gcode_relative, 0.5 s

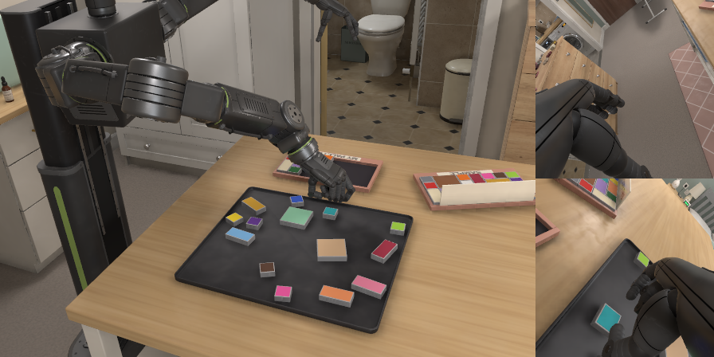R 591 -160 890, 0 -1 -100, 99 -14 0, 19, tips 14 17 90, 14 62 91, 5 36 62, -8 33 55, -18 33 50. L 539 359 1091, 0 0 -100, -98 -20 0, 81, tips 13 10 103, 18 -89 104, 3 -90 105, -11 -90 102, -24 -88 86. Base. Camera 704 -1089 1496, -22 83 -50, 97 23 -5

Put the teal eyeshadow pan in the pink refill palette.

T1 G91 G1 X0.9 Y-1.5 Z-26.3 A0.0 B0.0 C0.0 S19.5
